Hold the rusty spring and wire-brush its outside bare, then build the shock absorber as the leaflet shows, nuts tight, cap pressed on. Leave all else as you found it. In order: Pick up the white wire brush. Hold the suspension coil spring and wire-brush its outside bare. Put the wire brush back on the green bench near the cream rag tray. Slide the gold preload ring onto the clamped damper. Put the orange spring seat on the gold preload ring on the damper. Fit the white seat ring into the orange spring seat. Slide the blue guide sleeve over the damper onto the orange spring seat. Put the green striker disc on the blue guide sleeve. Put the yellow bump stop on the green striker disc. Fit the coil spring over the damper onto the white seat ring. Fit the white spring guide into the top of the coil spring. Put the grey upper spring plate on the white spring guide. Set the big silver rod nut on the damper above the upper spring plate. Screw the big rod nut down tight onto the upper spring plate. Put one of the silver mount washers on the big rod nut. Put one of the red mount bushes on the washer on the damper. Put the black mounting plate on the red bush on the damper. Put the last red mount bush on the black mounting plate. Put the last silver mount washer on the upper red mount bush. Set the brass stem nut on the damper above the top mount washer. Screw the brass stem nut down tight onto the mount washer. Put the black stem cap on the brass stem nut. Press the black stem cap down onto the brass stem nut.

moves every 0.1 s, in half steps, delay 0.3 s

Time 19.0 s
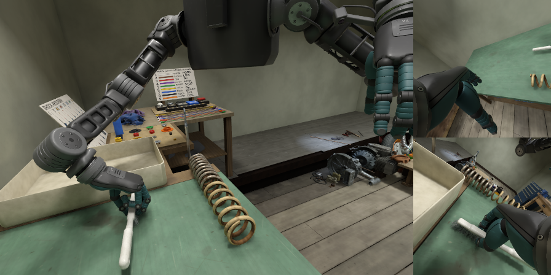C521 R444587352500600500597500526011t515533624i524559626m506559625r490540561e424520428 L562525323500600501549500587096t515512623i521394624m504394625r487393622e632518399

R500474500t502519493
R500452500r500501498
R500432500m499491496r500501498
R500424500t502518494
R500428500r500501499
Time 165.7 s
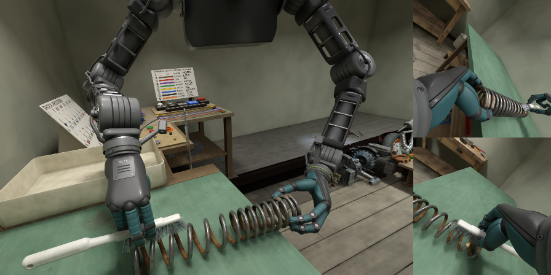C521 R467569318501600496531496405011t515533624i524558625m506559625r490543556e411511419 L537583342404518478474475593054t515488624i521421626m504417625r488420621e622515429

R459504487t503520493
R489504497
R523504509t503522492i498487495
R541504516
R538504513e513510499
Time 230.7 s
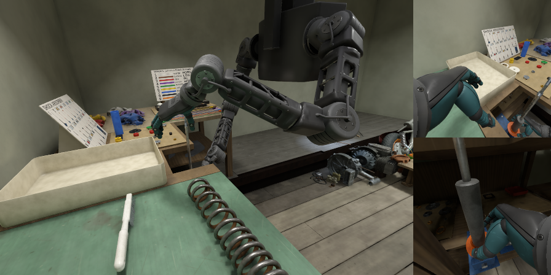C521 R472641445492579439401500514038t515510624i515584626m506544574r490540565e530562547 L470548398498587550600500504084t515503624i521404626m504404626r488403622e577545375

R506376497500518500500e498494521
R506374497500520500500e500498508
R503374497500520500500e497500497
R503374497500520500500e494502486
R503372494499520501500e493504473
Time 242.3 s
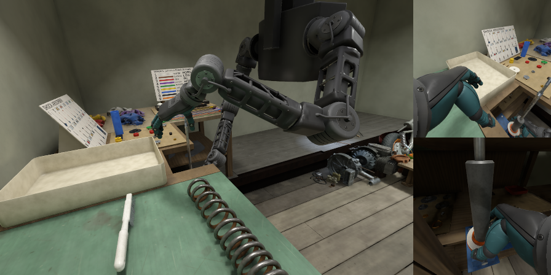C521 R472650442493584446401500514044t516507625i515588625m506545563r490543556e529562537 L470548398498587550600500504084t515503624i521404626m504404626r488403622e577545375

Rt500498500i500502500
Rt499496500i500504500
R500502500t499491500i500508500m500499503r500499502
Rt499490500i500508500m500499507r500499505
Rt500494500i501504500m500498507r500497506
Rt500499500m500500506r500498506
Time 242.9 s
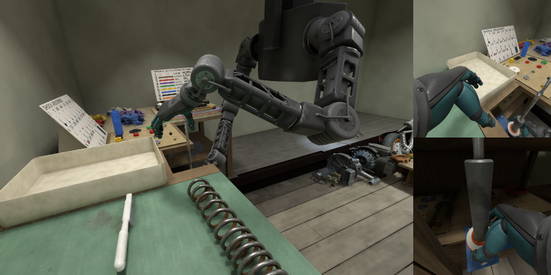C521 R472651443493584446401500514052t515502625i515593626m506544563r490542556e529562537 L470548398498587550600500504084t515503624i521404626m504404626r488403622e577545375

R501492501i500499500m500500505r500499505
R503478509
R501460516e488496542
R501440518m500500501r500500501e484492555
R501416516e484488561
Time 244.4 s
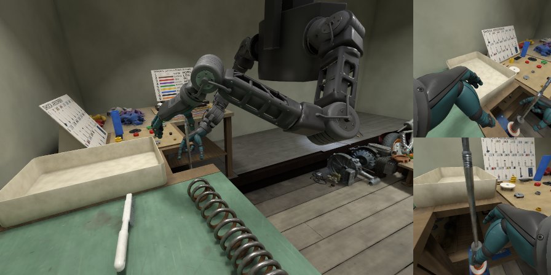C521 R473589447492584446401500514058t515497625i515597625m506543574r490540566e516553560 L471548398498587550600500504084t515503624i521404626m504404626r488403622e577545375

R470438572500504500500e488466559
R443460584499510499500t500501500i500499500e492460566
R419470580497514500500t500506500i500494500m500500499r500501499e491458559
R402472574497516503500t500500499i500498500m500500501r500501500e488460548
R397474572499516501500t500508500i501490500m500500499r500500499e487462541
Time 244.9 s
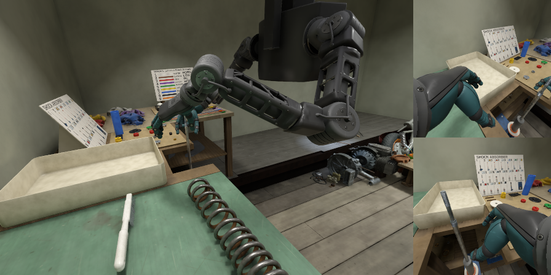C521 R467568461491584446402500517045t515505625i515588626m506543574r490540566e512545572 L471548398498587550600500504084t515503624i521404626m504404626r488403622e577545375

R399474574499516501500t500501500i500501500m500500501r500500501e488462537
R399474574499516501500e491464531
R399474574497516500500r500500501e491468525
R400474572496516501500e488470520
R399476574497516503500e489474514
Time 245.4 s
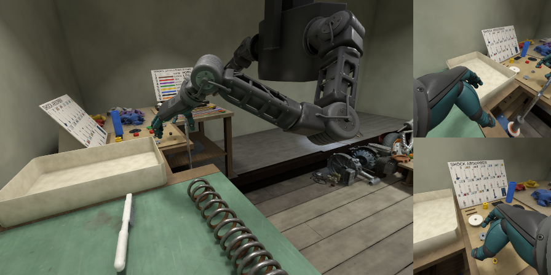C521 R442561479483582446405500530039t515509625i515584626m506543574r490540565e509536581 L470548398498587550600500504084t515503624i521404626m504404626r488403622e577545375

R400476575499516501500e487476507
R399476574499516501500e484478501
R400478572499514501500
R400478572499514501500
R400478572499514501500
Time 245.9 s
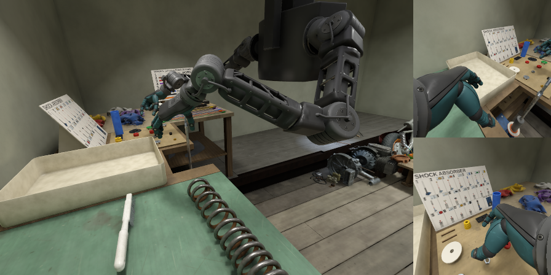C521 R412553502474581447411500545041t515508625i515586626m506543574r490540566e505527586 L470548398498587550600500504084t515503624i521404626m504404626r488403622e577545375

R399478574499512501500
R399482574499512501500
R402486571499512501500
R409490567499512501500e464478463
R426494553500510503500
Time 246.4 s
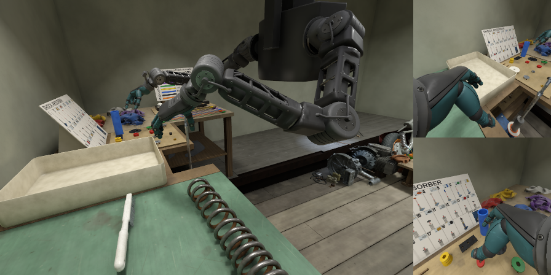C521 R384548522467580449416501555041t515508625i515586626m506543574r490540566e498523580 L470548398498587550600500504084t515503624i521404626m504404626r488403622e577545375

R450496538500508503500
R476500518
R491502506
hold
R500500500
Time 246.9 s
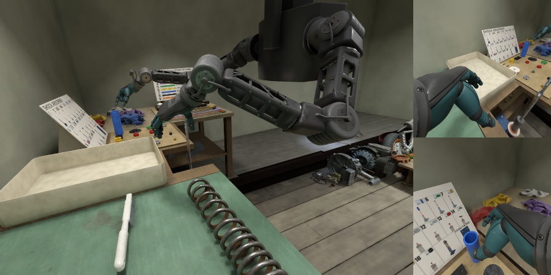C521 R367546535463579451421501561041t515508625i515586626m506543574r490540566e491519572 L470548398498587550600500504084t515503624i521404626m504404626r488403622e577545375

R500500500500502500500
hold
hold
R493504490
R483508480
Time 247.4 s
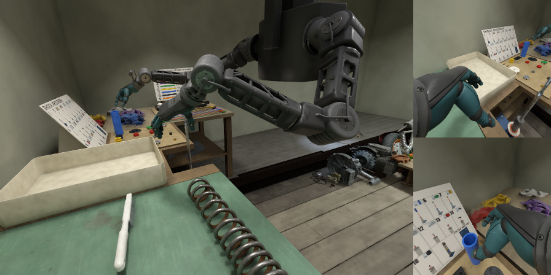C521 R367546535462579451421500562041t515508625i515586626m506543574r490540566e491519572 L470548398498587550600500504084t515503624i521404626m504404626r488403622e577545375

R475516469
R472524466
R482530476
R492534489
R499534499
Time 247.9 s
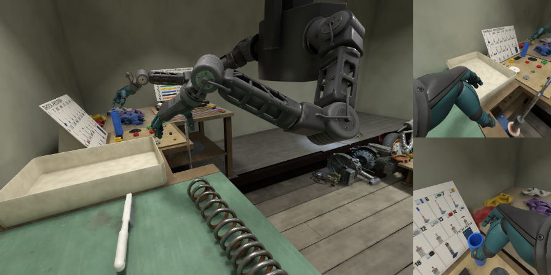C521 R362550529462579451421501561041t515508625i515586626m506543574r490540566e487519563 L470548397498587550600500504084t515503624i521404626m504404626r488403622e577545375

R500528500
R500516500
hold
R500500500
Rt500503500i500497500
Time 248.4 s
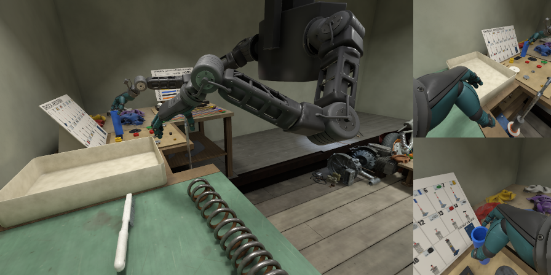C521 R361557527462579451421500562041t515508625i515586626m506543574r490540566e487520560 L471548398498587550600500504084t515503624i521404626m504404626r488403622e577545375

hold
Ri500497500
Rt500503500i500496500
hold
Rt500503500i500496500
Rt500503500i500495500
Ri500495500
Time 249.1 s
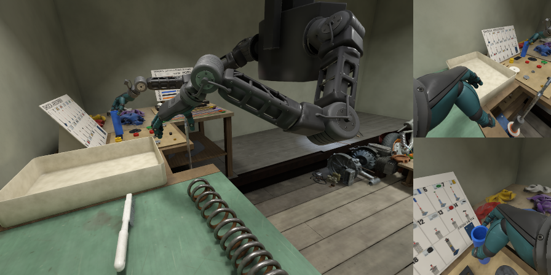C521 R361557527462579451421500562035t515512625i515581626m506543574r490540566e487521560 L470548398498587550600500504084t515503624i521404626m504404626r488403622e577545375

Rt500504500i500494500
Rt500504500i500494500
Rt500504500i500493500
Rt500501499i500497499
Rt501508498i501492498m500500499r500500499
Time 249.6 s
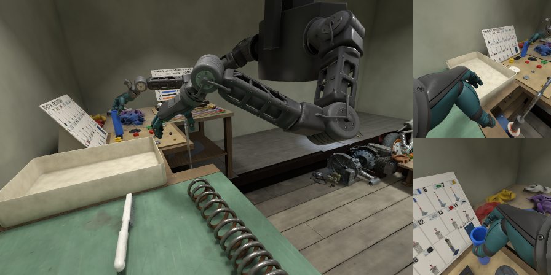C521 R361557527462579451421500562027t515516625i515574626m506543574r490540566e487521560 L470548398498587550600500504084t515503624i521404626m504404626r488403622e577545375

Rt501515497i502486496m500500497r500500497
R500498500t501519497i502483496
R500484500m500500497r500500497
R500470500m500500497r500500497
R503452497i502483496m500500497
R513440490500498500500m500500497r500500497
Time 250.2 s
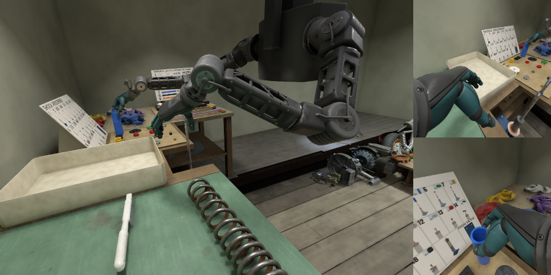C521 R361556527462579451421500562025t515518624i515572625m506543571r490540563e487520560 L471548397498587550600500504084t515503624i521404626m504404626r488403622e577545375

R536444474500494500500e511496537
R560458455500490500500m500500497r500501497
R576468446500490500500
R578470440500490500500m500500497r500501498
R578468440499488499500
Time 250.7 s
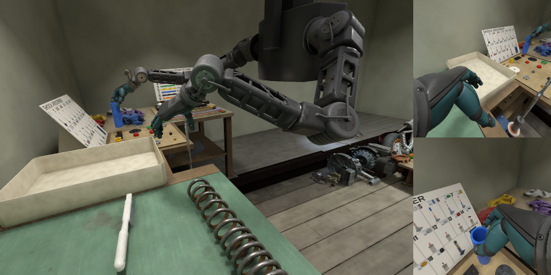C521 R368543522464579450419500559025t515518624i515572625m506543567r490541559e489520568 L470548398498587550600500504084t515503624i521404626m504404626r488403622e577545375

R577466441499488499500m500501498r500501498
R577468441500488500500e512500521
R578468440500488500500e508498517
R578468440500488497500e506500511
R578468440500488497500e503502503
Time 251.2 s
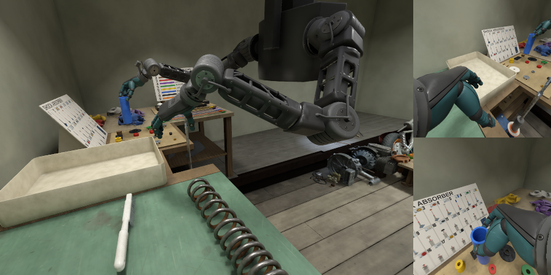C521 R390534506468579447414500550025t515518624i515572625m506544564r490542556e494522575 L471548398498587550600500504084t515503624i521404626m504404626r488403622e577545375

R578468440500488500500e501502499
R578468440500488500500e497502494
R578468440499488499500e494502489
R578466440499488499500e492502483
R577466439500490500500e489502477
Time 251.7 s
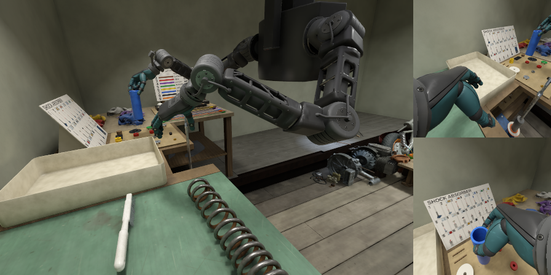C521 R412526489474579444409500541025t515518624i515572625m506544563r490542556e495522576 L471548398498587550600500504084t515503624i521404626m504404626r488403622e577545375

R577468441500490500500
R577468441500488500500
R577468441501488499500
R578466440501488499500
R578466440499488499500e479496450
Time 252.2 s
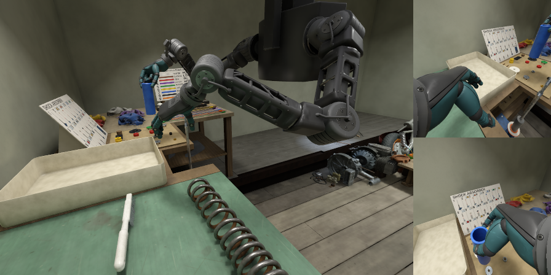C521 R433517473480579441405500532025t515518624i515572625m506544563r490542556e492523570 L471548398498587550600500504084t515503624i521404626m504404626r488403622e577545375

R578468440499490499500e479494447
R578468440500490500500
R577466439500488500500
R574468441500488500500
R571476447500490500500t502518496m500501499r500501500
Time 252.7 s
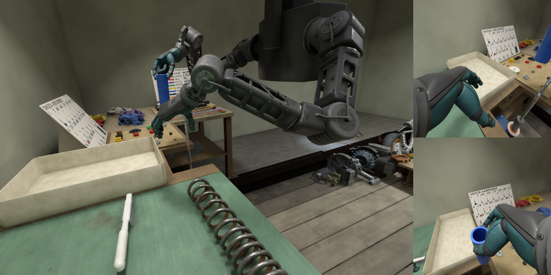C521 R453509459486579440403500523025t515518624i515572625m506544563r490542556e488523559 L471548398498587550600500504084t515503624i521404626m504404626r488403622e577545375

R560488455500492500500
R539506471500494500500e497498475
R517520486
R506514497
hold
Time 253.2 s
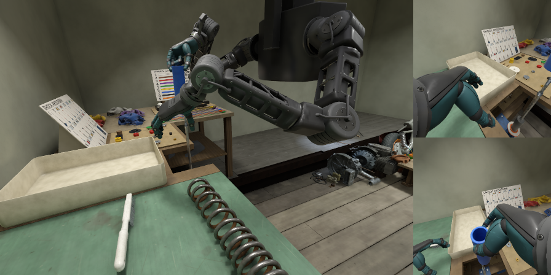C521 R472504444491579439401500514025t515518624i515572625m506545563r490543556e484521540 L471548397498587550600500504084t515503624i521404626m504404626r488403622e577545375

R500500500
hold
hold
hold
R499514499
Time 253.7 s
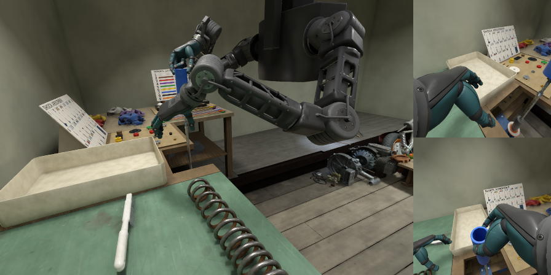C521 R473506443491579439401500514025t515518624i515572625m506545563r490543556e485522541 L470548398498587550600500504084t515503624i521404626m504404626r488403622e577545375

R499530499
R500552500
R500572500
R500592500e525536540
R501604499e529536544
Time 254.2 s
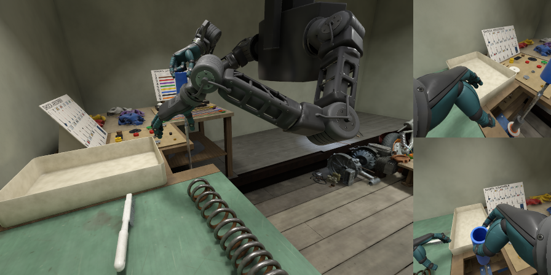C521 R472512443492579439401500514025t515518624i515572625m506545563r490543556e486525543 L470548398498587550600500504084t515503624i521404626m504404626r488403622e577545375

R500608500e532536541
R500608500e534534537
R500608500e532532533
R500608500e532530530
R501608501e532528524
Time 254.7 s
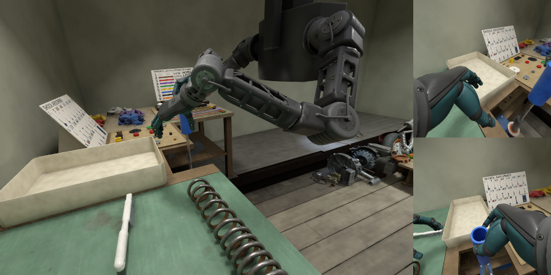C521 R472536443492579439401500514025t515518624i515572625m506545563r490543556e493533552 L471548398498587550600500504084t515503624i521404626m504404626r488403622e577545375

R501606501e531526520
R500598500e527522513
R500586500e523518509
R500560500
R500536500
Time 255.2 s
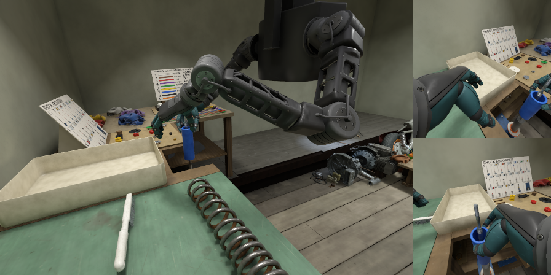C521 R473568443492579439401500514025t515518624i515572625m506545563r490543556e503543560 L471548398498587550600500504084t515503624i521404626m504404626r488403622e577545375

R500516500
hold
hold
hold
hold
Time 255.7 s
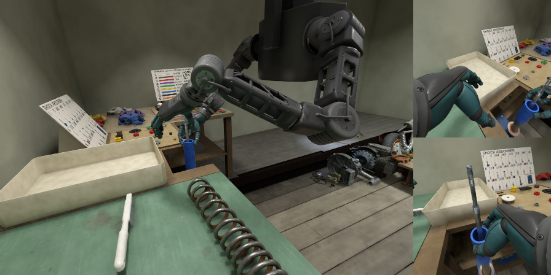C521 R473578443492579439401500514025t515518624i515572625m506545563r490543556e505545560 L471548398498587550600500504084t515503624i521404626m504404626r488403622e577545375

hold
R499498501
hold
R500498500
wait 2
R500506500
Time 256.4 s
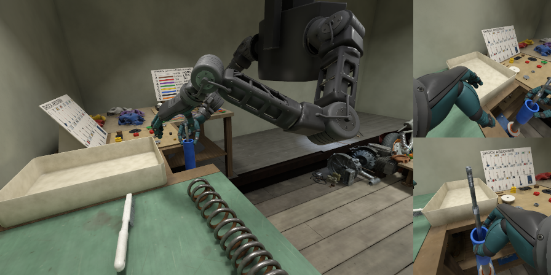C521 R472577443492579439401500514025t515518624i515572625m506545563r490543556e505545560 L470548398498587550600500504084t515503624i521404626m504404626r488403622e577545375

R501516499
R501526499
R500534500
R499552501
R499570501e513512499
